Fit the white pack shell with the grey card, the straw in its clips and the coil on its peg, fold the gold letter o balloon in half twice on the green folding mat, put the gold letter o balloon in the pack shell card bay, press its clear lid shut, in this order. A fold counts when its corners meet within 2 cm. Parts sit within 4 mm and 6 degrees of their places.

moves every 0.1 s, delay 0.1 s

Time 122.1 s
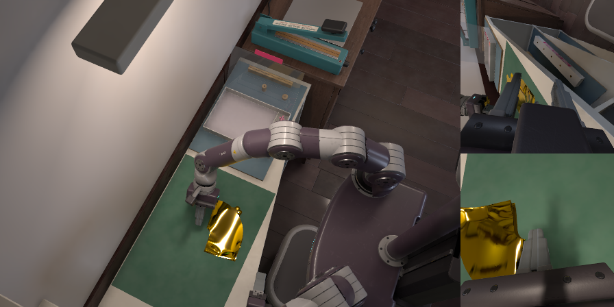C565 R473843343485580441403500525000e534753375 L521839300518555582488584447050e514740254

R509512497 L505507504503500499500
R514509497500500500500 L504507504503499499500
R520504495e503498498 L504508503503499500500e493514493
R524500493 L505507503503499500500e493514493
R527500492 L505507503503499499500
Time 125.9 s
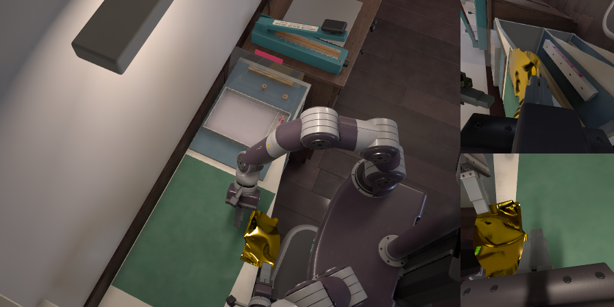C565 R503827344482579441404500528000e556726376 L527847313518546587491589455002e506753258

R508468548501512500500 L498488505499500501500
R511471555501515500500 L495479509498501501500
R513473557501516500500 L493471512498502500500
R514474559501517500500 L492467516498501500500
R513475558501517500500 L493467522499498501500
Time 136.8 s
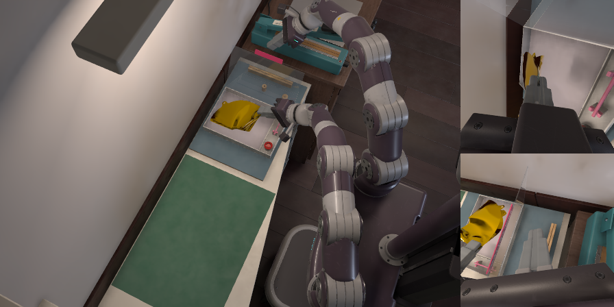C565 R531797488436577501501500600000e589727426 L525828442428557539550582472002e568757362

L507523495499500498500
L506521496499500498500
L505519496499500498500
L504513497
L503508497500501499500
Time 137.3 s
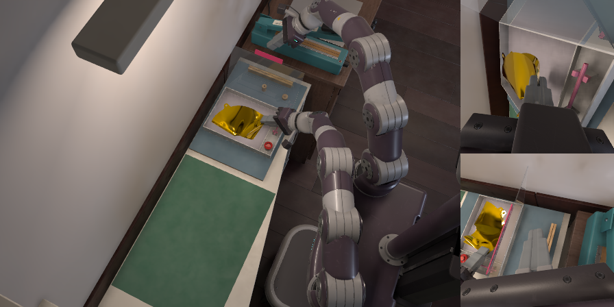C565 R531797488436577501501500600000e589727426 L528839441429560538552580471002e569764364

L502503498
hold
hold
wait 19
R500498498500500500530 L501498498500500500518
L501497498
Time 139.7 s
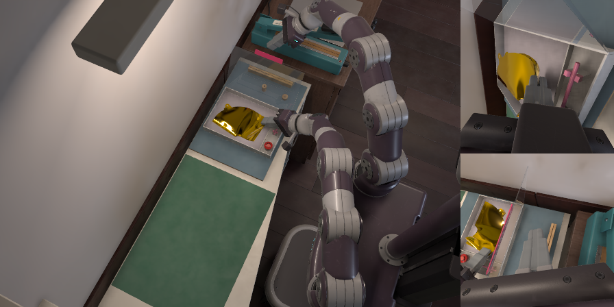C565 R531797488436577501501500600000e589727426 L528841440430560538552580471008e569764364

R499498497 L504493497
R499499496 L509488494
R500499496 L513483489
R500498497 L513477484
L504472473
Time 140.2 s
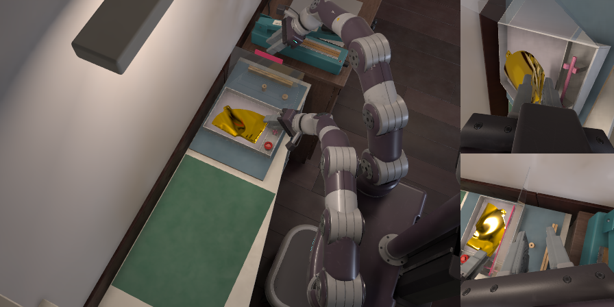C565 R530797487436577501501500600030e589726426 L532835437430560539553580471020e572755361

L493468462500499500500
L487469453501498499500
L485472447501498498500
L486478443502497496500
L487483441503496494500
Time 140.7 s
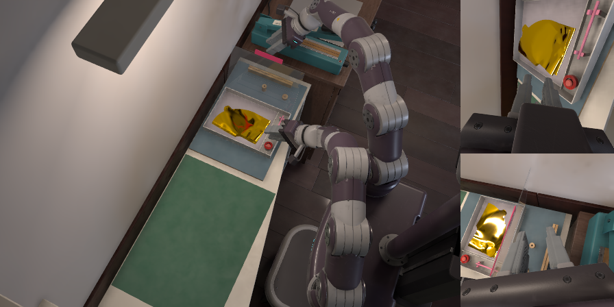C565 R530797487436577500501500600030e589726426 L529820414431561540555579473020e568729346

L487486439504496494500
L486487438504496494500
L487488440504496494500
L489489444503496494500
L492492459502497496500
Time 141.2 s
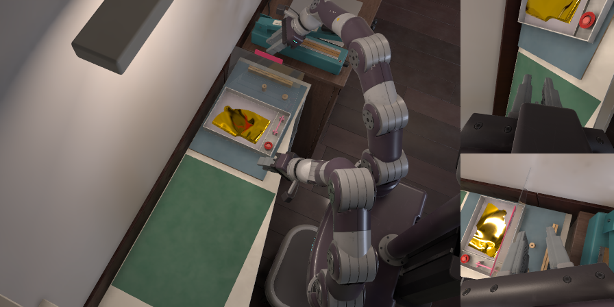C565 R530797487436577500501500600030e589726426 L523813382437565542565574483020e563714323

L495495474501498498500
L497497487
L499499495500499499500
L500500498
hold
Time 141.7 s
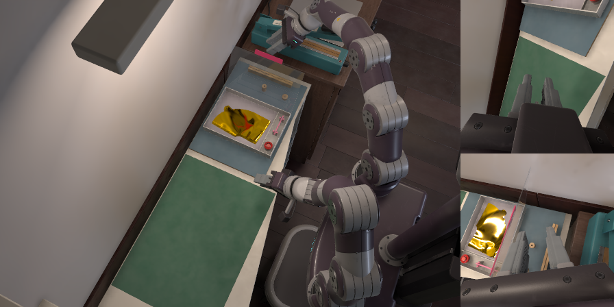C565 R530797487436577500501500600030e589726426 L521811372438567541568572485020e562711318

R500498497
R498498493
R494498486
R489498476
R484497467
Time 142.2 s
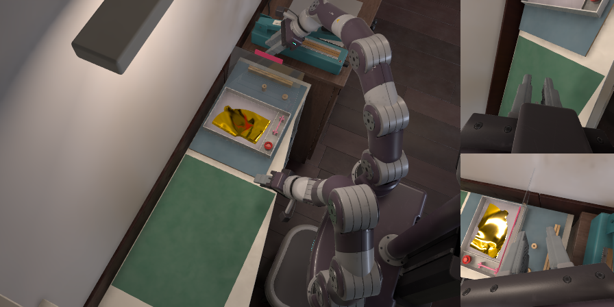C565 R528797483436577501501500600030e588723422 L521811372438567541568572485020e562711318

R482496462500499500500
R481496461e494483479 Le500500499
R482499461500499500500e496491490 Le500499503
R482504461500498500500e494490481 Le500498503
R482509462
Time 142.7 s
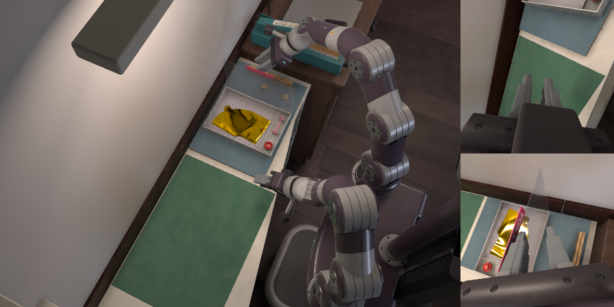C565 R518797462436577500500500600030e585716410 L521811372438567541568572485020e562711319

R483512462
R483516464
R484520466500499500500
R486524469500498500500 L500499499
R487527471
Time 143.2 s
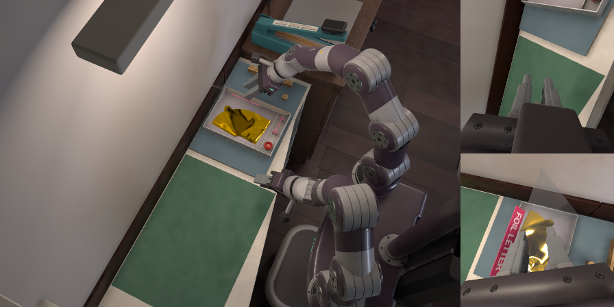C565 R509806443436577499499500600030e579716404 L521811372438567541568572485020e562711318

R488530474
R490531477500499501500
R492529482
R494527486
R496523490500499500500
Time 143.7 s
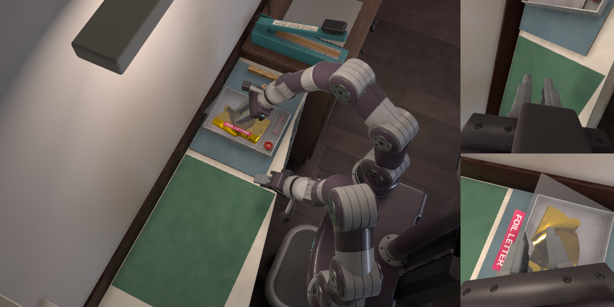C565 R503823431436577498497500600030e572726403 L521811372438567541568572485020e562711318

R497521493
R498519494e491513505 Le500500499
R499515495
R499512497
R500510498
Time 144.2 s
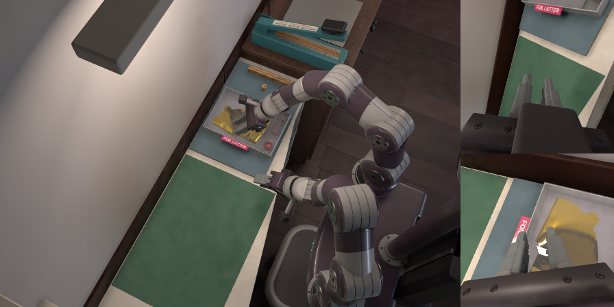C565 R502834428437577498496500600030e568733405 L520811372438567541568572485020e562711318

R501509498
R500508498
R500506498
R500505499
hold
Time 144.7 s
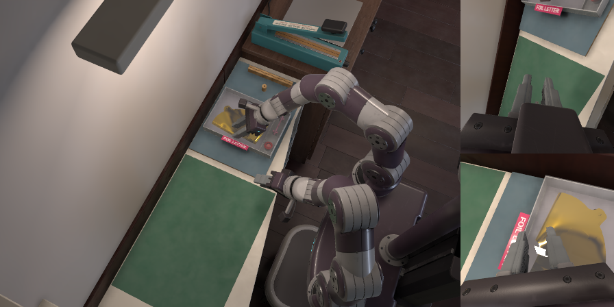C565 R501838427436577498496500600030e568735405 L521811372438567541568572485020e562711318

hold
R500500499
R500495500
R500484502
R502474505
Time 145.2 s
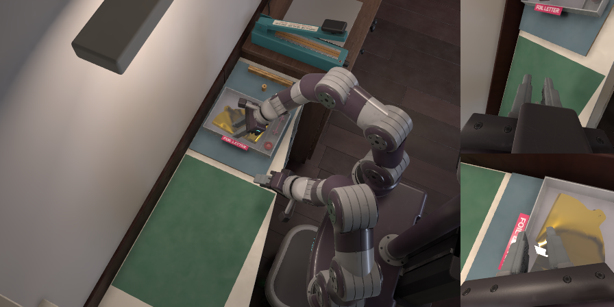C565 R501835428436577498496500600030e568733405 L520811372438567541568572485020e562711318

R509470509
R517469513
R525470518
R530471521
R532471521499501500500
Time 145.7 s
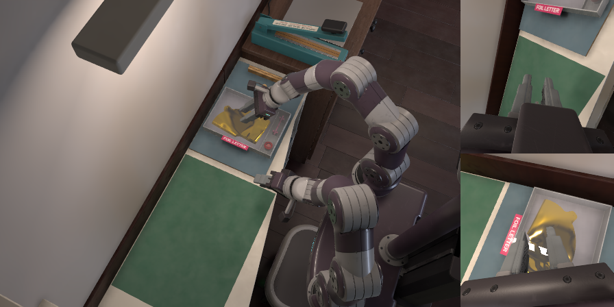C565 R512819437436577498497500600030e578721405 L521811372438567541568572485020e562711318

R532470521
R532471521500501500500
R529473520
R522481514
R513488508500500499500
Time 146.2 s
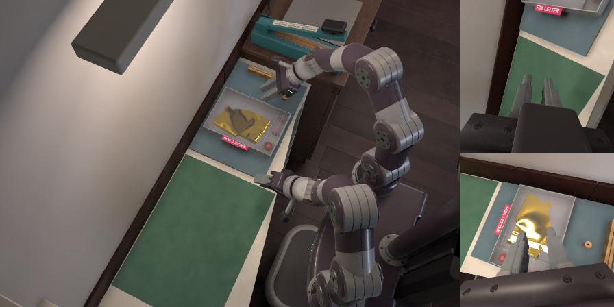C565 R527805448435576499498500600030e589713405 L521811372438567541568572485020e562711318

R506493503
hold
hold
hold
hold
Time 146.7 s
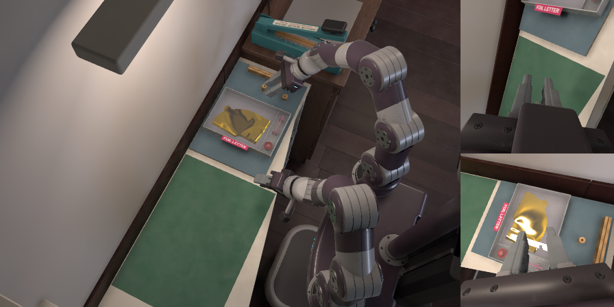C565 R529804449436577499498500600030e590713405 L521811372438567541568572485020e562711318

hold
hold
hold
hold
hold
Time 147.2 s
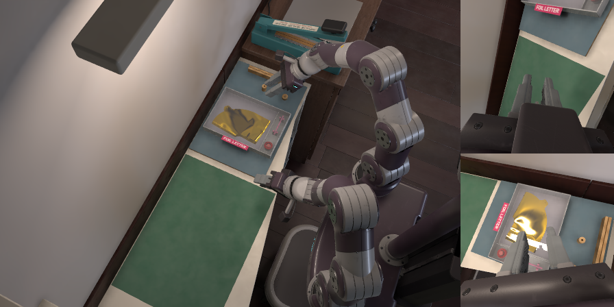C565 R529804449436577499498500600030e590713405 L521811372438567541568572485020e562711318

done
